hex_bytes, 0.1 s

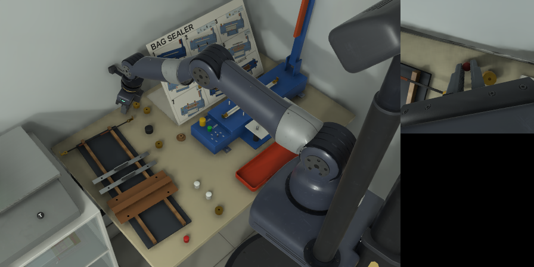R -270 1166 1105, -28 96 9, 31 0 95, 15. Base. Camera 1185, 0 76 65, 100 0 0

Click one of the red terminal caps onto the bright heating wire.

80C7F97A7800800800FFF800800800
